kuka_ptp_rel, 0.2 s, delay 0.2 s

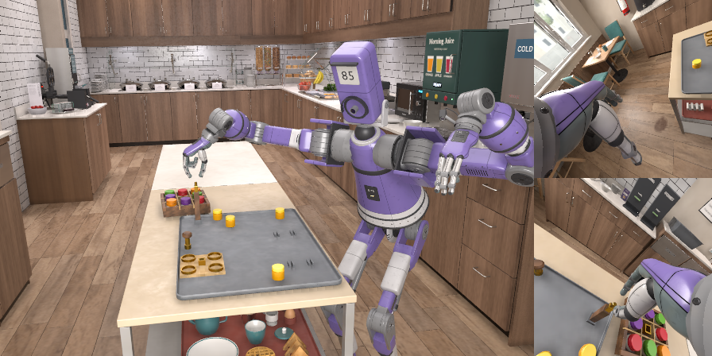R joints 136 90 -84 108 65 -87 54, 469 -499 198, 0 -1 -100, 77 -64 0, 13, tips 15 27 124, 15 66 125, 6 43 75, -10 41 66. L joints 152 93 -74 118 94 -97 26, 388 392 300, 0 0 -100, -100 0 0, 96, tips 15 12 123, 21 -106 124, 4 -106 125, -13 -107 122. Torso joints 325. Base. Camera 1536 770 632, -73 -63 -27, -65 76 -2

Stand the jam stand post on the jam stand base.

R: PTP_REL {A1 -1.51, A2 0.97, A3 -0.80, A4 0.85, A5 -0.33, A6 2.20, A7 1.08}
